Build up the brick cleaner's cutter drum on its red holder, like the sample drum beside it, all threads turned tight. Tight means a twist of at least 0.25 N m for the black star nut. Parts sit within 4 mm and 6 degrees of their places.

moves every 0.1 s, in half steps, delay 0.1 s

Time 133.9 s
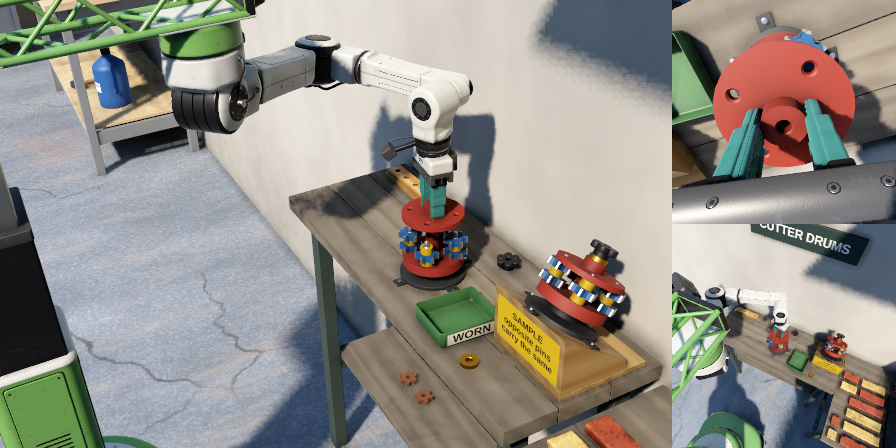C532 R532712602500600500473500596039e477650663

R500526500e498516498
R500520500e502506498
R498512500e500502500
R500508500e498506500
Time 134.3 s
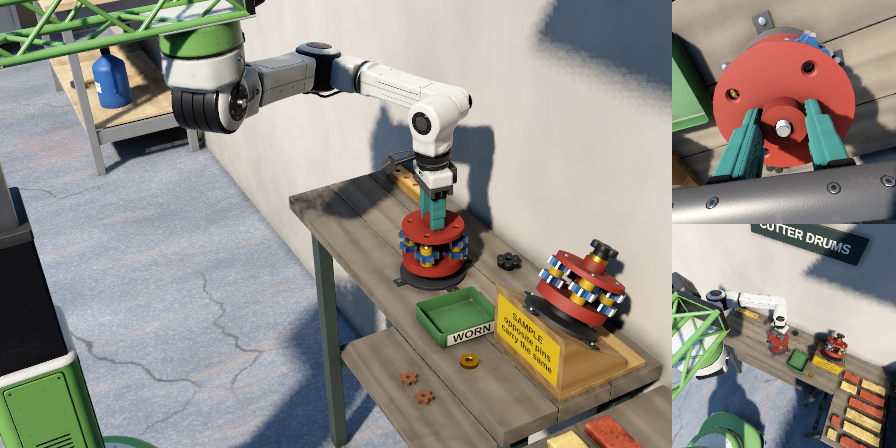C532 R533719602500600500473500596039e477654663

R500514500500500500510e500506498
R498508500500500500509
R498500500
hold
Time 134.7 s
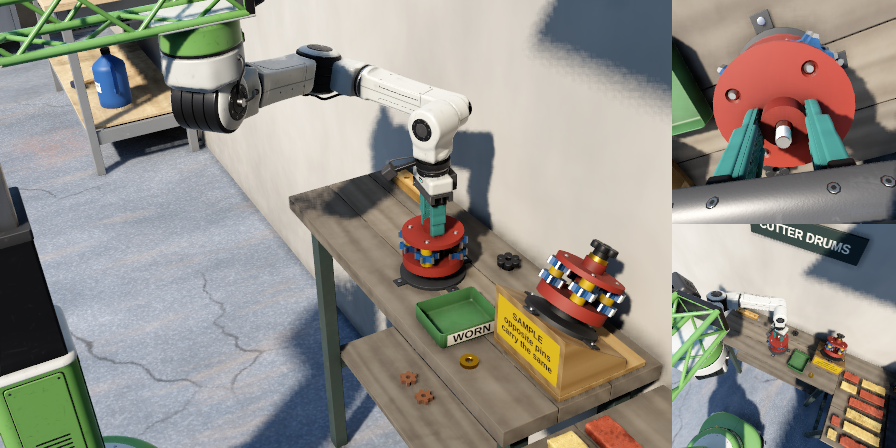C532 R533722602500600500473500596039e477655662

hold
hold
hold
hold
R500466498
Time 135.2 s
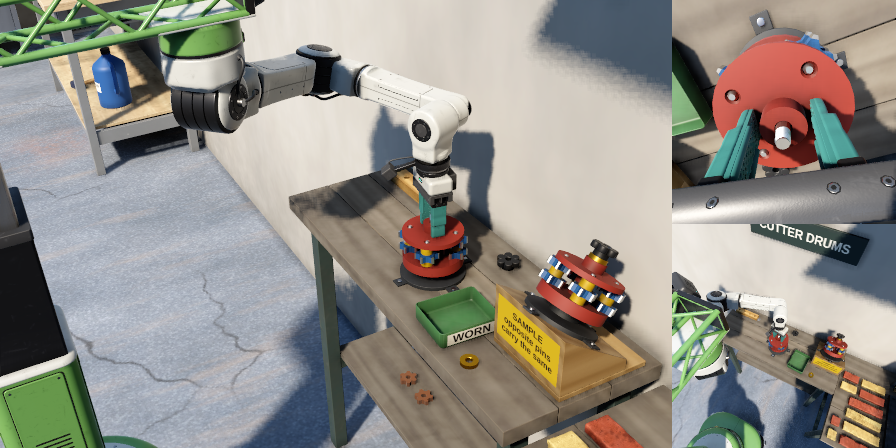C532 R532722602500600500473500596048e477655662

R501434492
R504424468
R508438441e548468477
R510478419e565484459
